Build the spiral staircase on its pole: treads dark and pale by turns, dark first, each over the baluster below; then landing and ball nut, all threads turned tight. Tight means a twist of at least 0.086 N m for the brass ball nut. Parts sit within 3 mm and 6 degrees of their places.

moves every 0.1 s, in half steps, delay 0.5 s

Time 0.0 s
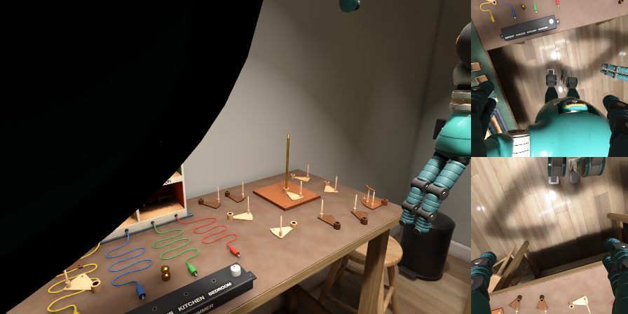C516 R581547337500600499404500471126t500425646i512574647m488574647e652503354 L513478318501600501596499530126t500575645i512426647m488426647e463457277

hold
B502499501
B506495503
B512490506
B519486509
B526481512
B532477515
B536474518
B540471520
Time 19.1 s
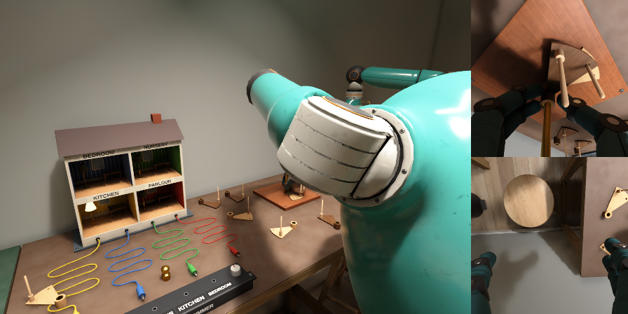C516 R617555511500600499416500445126t500425646i512574647m488574647e672506462 L546587464465593507483501401020t500519645i512483646m488481646e519504409

L536410479
L540402458
L540410431e499426475
L537422411498496499500e493426469
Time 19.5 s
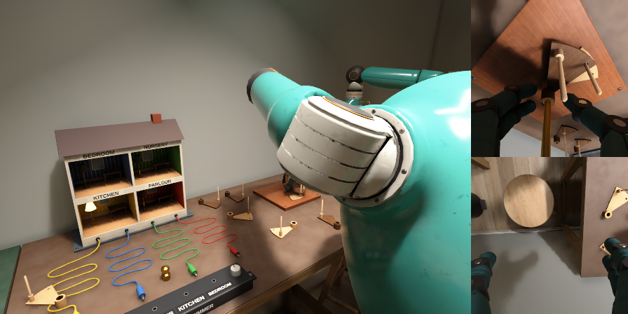C516 R617555511500600499416500445126t500425646i512574647m488574647e672506462 L547584464465593507483501401034t500526645i512475647m488475647e520504409

L536428402497490495500e487434467
L534428402498486493500e486438464
L534430402498484491500e486442462
L533430399497482489500e484446462
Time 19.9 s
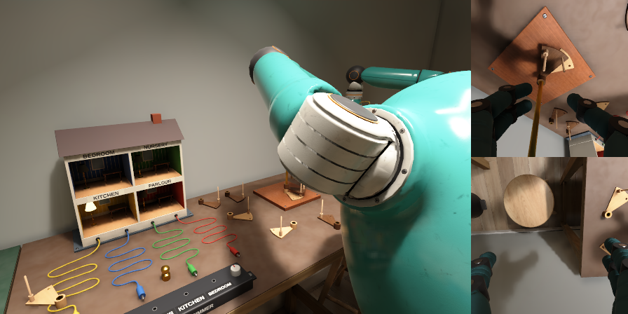C516 R617555511500600499416500445126t500425646i512574647m488574647e672506462 L555566457465593507483501401042t500530645i512471647m488471647e521492407

L529432398497478489500e473466471
L500454412497476489500e449484474
L450494439498476487500
L411528471500476485500
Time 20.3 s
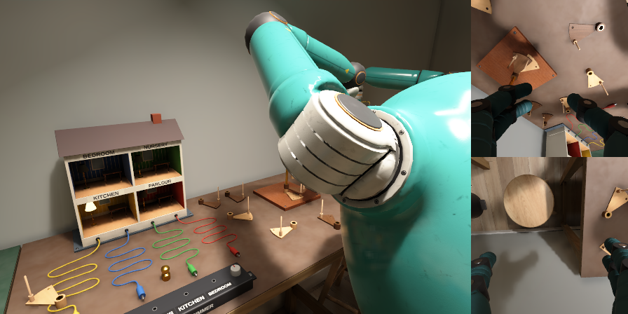C516 R617555511500600499416500445126t500425646i512574647m488574647e672507462 L563550436468595505490501401042t500530645i512471647m488471647e518477399

L393552501500476485500
L392564517500476487500
L392566524502478488500e405548461
L393564522503478489500
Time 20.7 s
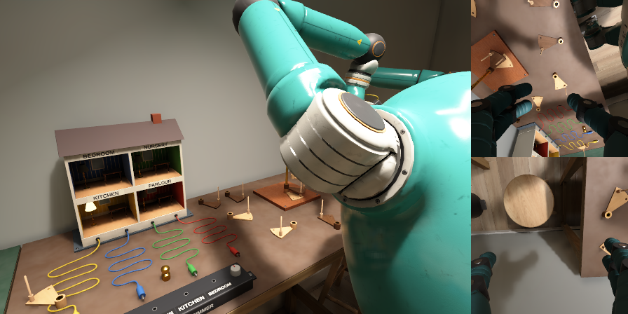C516 R617556511500600499416500445126t500425646i512574647m488574647e672507462 L565538416476597500505501400042t500530645i512471647m488471647e512468392

L394564520503478489500
L393566522503480490500
L392566524505482491500
L396564521504484493500e450542451
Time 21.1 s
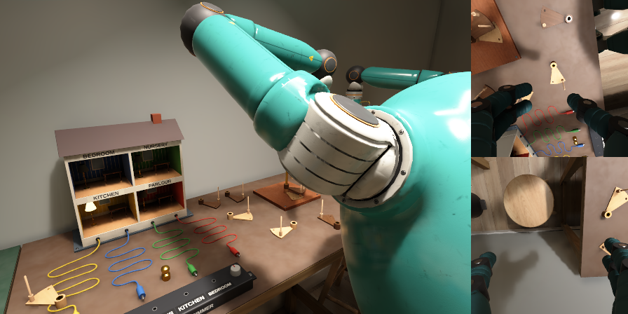C516 R616555511500600499416500445126t500425646i512574647m488574647e672507462 L542550416487599497523500403042t500530645i512471647m488471647e488476385

L401562518504486495500e462536459
L418550517503490497500
L438538512502494499500
L462522509
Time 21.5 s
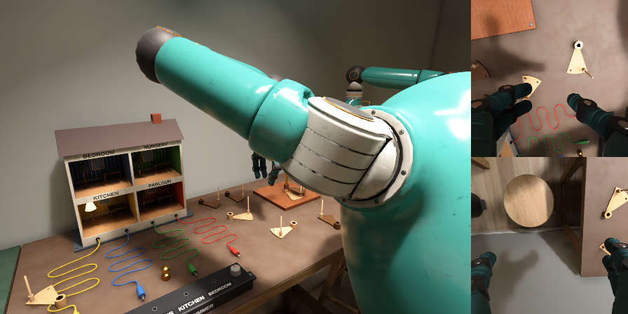C516 R617555511500600499416500445126t500425646i512574647m488574647e672507462 L519564421496600498538500408042t500530645i512471647m488471647e470488374

L486508504
hold
hold
L500500500
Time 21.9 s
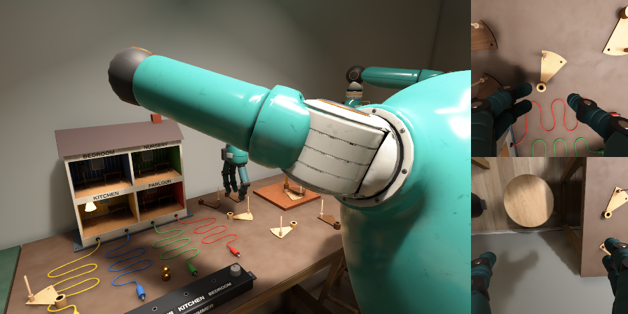C516 R617555511500600499416500445126t500425646i512574647m488574647e672506462 L499576425500600500547500412042t500530645i512471647m488471647e461496365

L500504500t500496500i500504500m500505500
L502526501t500495500i500505500
L502548501t500495500i500505500m500505500
L500554500501500498500t500495500i500505500m500505500
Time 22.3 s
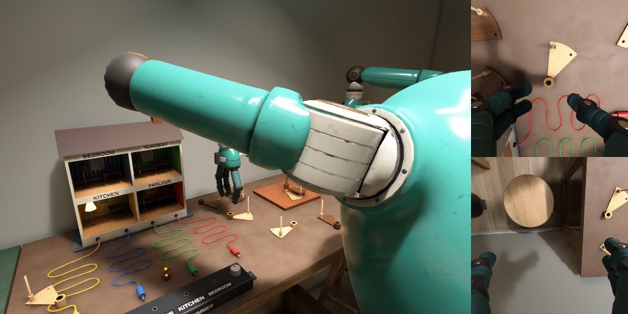C516 R617555511500600499416500445126t500425646i512574647m488574647e672506462 L496578426500600501547501412042t500530645i512471647m488471647e459498364

L500546500t500495500i500505500m500505500
L501538498t500495500i500505500m500505500
L501528498t500495500i500505500m500505500
L502518501t500495500i500505500m500505500e504500507
L499510502t500495500i500505500m500505500e503498505
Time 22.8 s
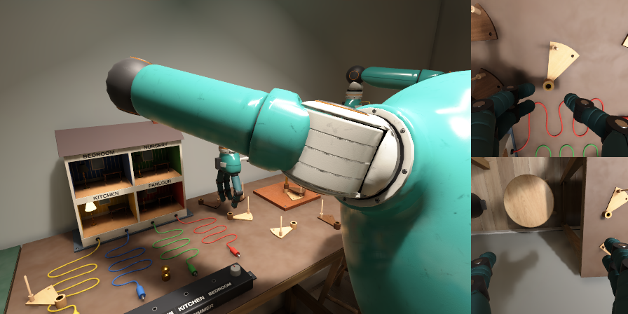C516 R617555511500600499416500445126t500425646i512574647m488574647e672506462 L496583426500600501547501412033t500526645i512475647m488475647e459501365

L500504500t500495500i500505500m500505500
Lt500495500i500505500m500505500
Lt500495500i500505500m500505500
Lt500501500i500505500m500501500
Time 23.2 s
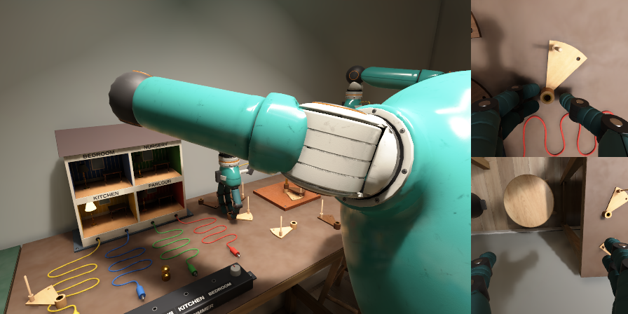C516 R617555511500600499416500445126t500425646i512574647m488574647e672506462 L496592426500600501547501412022t500520645i512481647m488481647e459506366

Lt500499499i500501499m500502499
Lt500495498i500503499m500505498
Lt500490497i500504498m500506498
Lt500492497i500503498m500505498
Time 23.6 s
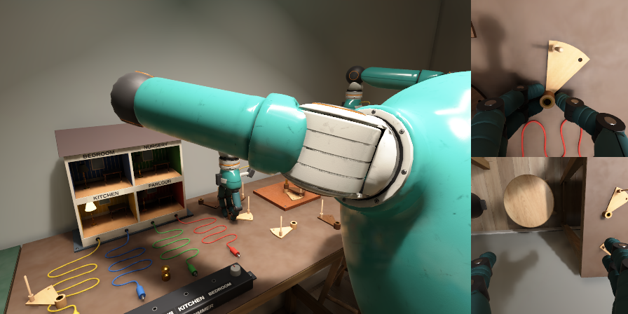C516 R617555511500600499416500445126t500425646i512574647m488574647e672507462 L496593426500600501547501412011t500515645i512486647m488486647e459506367

Li500504499
Lm500506498
L499496502i500505499
L499476502i500505498m500507498
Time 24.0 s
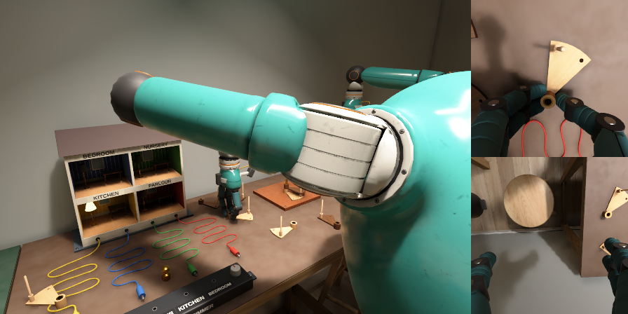C516 R617555511500600499416500445126t500425646i512574647m488574647e672507462 L496593426500600501547501412010t500515646i512488647m488487647e459506367

L505452504
L523428515
L541410531500502500500m500507497
L550404540500504500500t500493497e532456533
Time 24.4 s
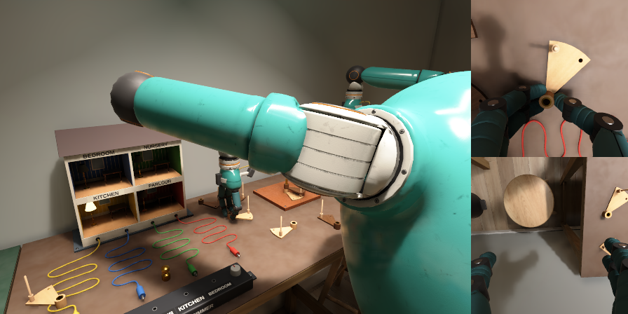C516 R617555511500600499416500445126t500425646i512574647m488574647e672507462 L496593426500600501547501412008t500513645i512488647m488487647e459506367

L554404543502504501500e539452537
L557404547502504501500e543454538
L558404545502506501500i500505498e547458539
L558406545502506501500t500492497e549462538
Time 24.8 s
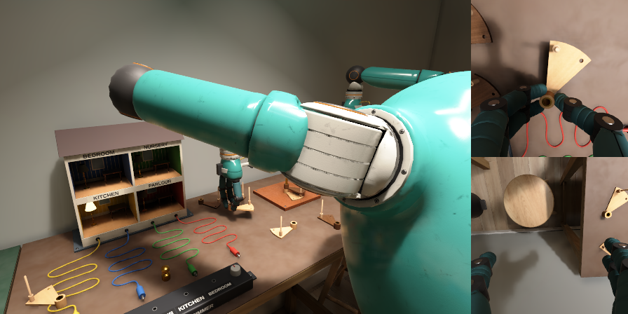C516 R616555511500600499416500445126t500425646i512574647m488574647e672507462 L498584427500600501547501412008t500513645i512489647m488487647e460501367

L557404547502506499500e552460535
L558406545502506499500m500507497
L559410547502506501500
L571436555502504501500
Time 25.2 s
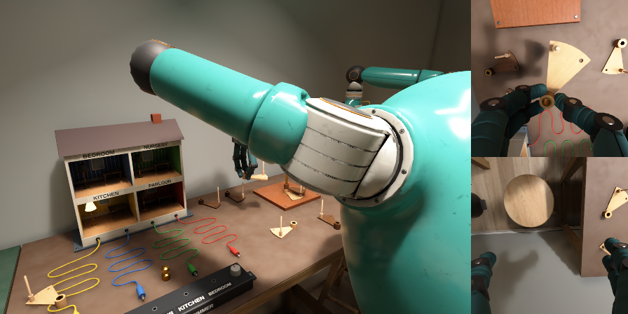C516 R617555511500600499416500445126t500425646i512574647m488574647e672507462 L510562437500600503545502411008t500513645i512489646m488487647e468491374

L581464564502504499500
L576496561502504499500
L563516548502502501500
L544518534e550508528
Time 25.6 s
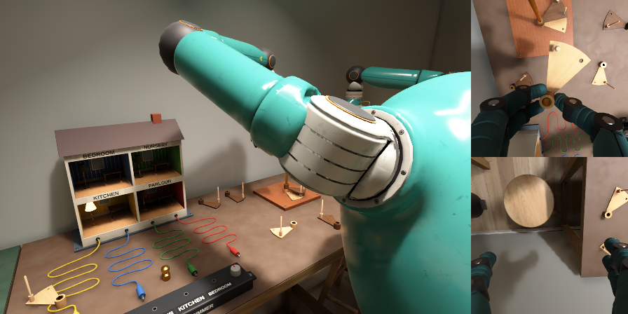C516 R617555511500600499416500445126t500425646i512574647m488574647e672507462 L522541446501600504540503409007t500513645i512489646m488487647e480483382

L528514523
L515506513
hold
hold
